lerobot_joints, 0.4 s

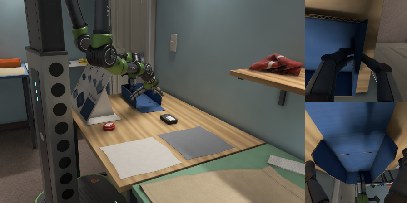R joints -20 -12 89 -9 -31 -130, 444 -44 56, 11 44 -89, -97 25 0, 126, tips 0 -102 127, 12 102 129, -12 101 129. L joints -11 7 70 -44 -78 -83, 504 221 42, 1 5 -100, 26 97 5, 4, tips 0 11 143, 12 -10 144, -12 -10 144. Torso joints 782. Base. Camera -481 -1243 537, 60 74 -32, 78 -62 3
{"right_j1.pos": -19.8, "right_j2.pos": -11.8, "right_j3.pos": 88.8, "right_j4.pos": -8.7, "right_j5.pos": -30.6, "right_j6.pos": -129.8, "right_grip.pos": 100, "right_thumb_x.pos": 0.0, "right_thumb_y.pos": -102.4, "right_thumb_z.pos": 127.1, "right_index_x.pos": 11.5, "right_index_y.pos": 102.1, "right_index_z.pos": 128.7, "right_middle_x.pos": -11.5, "right_middle_y.pos": 100.9, "right_middle_z.pos": 129.5, "left_j1.pos": -11.2, "left_j2.pos": 7.2, "left_j3.pos": 69.6, "left_j4.pos": -44.2, "left_j5.pos": -77.8, "left_j6.pos": -83.5, "left_grip.pos": 3, "left_thumb_x.pos": 0.0, "left_thumb_y.pos": 11.2, "left_thumb_z.pos": 143.3, "left_index_x.pos": 11.5, "left_index_y.pos": -9.6, "left_index_z.pos": 144.1, "left_middle_x.pos": -11.5, "left_middle_y.pos": -9.6, "left_middle_z.pos": 144.3, "t1.pos": 782.1, "forward.pos": 0.0, "left.pos": 0.0, "turn_left.pos": 0.0}

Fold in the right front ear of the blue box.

{"right_j1.pos": -19.9, "right_j2.pos": -11.7, "right_j3.pos": 88.4, "right_j4.pos": -8.9, "right_j5.pos": -30.2, "right_j6.pos": -129.6, "right_grip.pos": 100, "right_thumb_x.pos": 0.0, "right_thumb_y.pos": -95.4, "right_thumb_z.pos": 133.1, "right_index_x.pos": 11.5, "right_index_y.pos": 94.1, "right_index_z.pos": 134.7, "right_middle_x.pos": -11.5, "right_middle_y.pos": 94.9, "right_middle_z.pos": 134.5, "left_j1.pos": -11.2, "left_j2.pos": 7.2, "left_j3.pos": 69.5, "left_j4.pos": -44.3, "left_j5.pos": -77.9, "left_j6.pos": -83.3, "left_grip.pos": 0, "left_thumb_x.pos": 0.0, "left_thumb_y.pos": -7.0, "left_thumb_z.pos": 133.9, "left_index_x.pos": 11.5, "left_index_y.pos": 2.2, "left_index_z.pos": 139.2, "left_middle_x.pos": -11.5, "left_middle_y.pos": 2.6, "left_middle_z.pos": 139.8, "t1.pos": 782.2, "forward.pos": 0.0, "left.pos": 0.1, "turn_left.pos": 0.0}
